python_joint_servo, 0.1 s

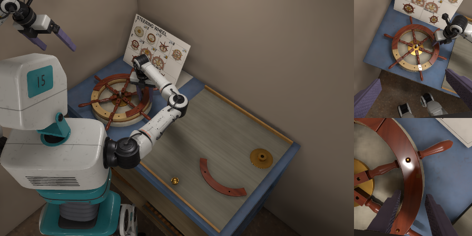R joints 82 38 -80 78 -97 94 50, 548 -247 76, -1 0 -100, -19 -98 0, 49. L joints 142 19 -85 67 -55 105 -131, 417 51 529, 27 -25 -93, -23 -95 19, 128. Torso joints 365. Base. Camera -511 -426 1311, 60 1 -80, 2 -100 0
right.servo_j([1.429, 0.671, -1.390, 1.355, -1.693, 1.641, 0.865])
right.gripper.move(0.049)
left.servo_j([2.477, 0.336, -1.484, 1.177, -0.952, 1.829, -2.278])
left.gripper.move(0.128)
torso.move(0.365)
base.move(0.000, 0.000, 0.000)

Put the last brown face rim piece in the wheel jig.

right.servo_j([1.435, 0.670, -1.388, 1.355, -1.689, 1.648, 0.865])
right.gripper.move(0.047)
